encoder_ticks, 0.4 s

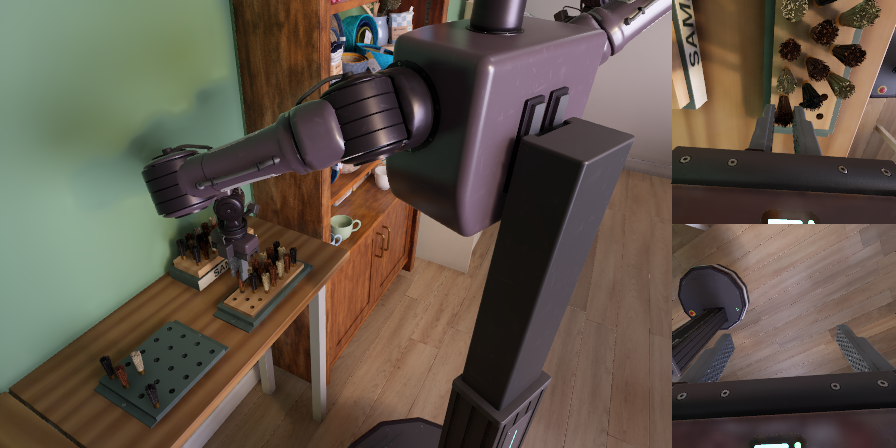R joints 38 141 -50 108 -77 36 76, 192 -590 490, 0 0 -100, 0 -100 0, 110. L joints 59 43 -88 76 -65 -17 52, 481 256 95, 0 0 -100, -92 -39 0, 18. Torso joints 937. Base. Camera -357 597 839, 65 -51 -56, -61 -79 1
2481,3649,1479,3281,1169,2454,2910,110,2716,2538,1049,2917,1311,1852,2636,18,937,0,0,2048

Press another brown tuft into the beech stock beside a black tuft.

2479,3648,1481,3280,1168,2454,2912,110,2700,2519,1041,2878,1339,1854,2614,0,937,0,0,2048
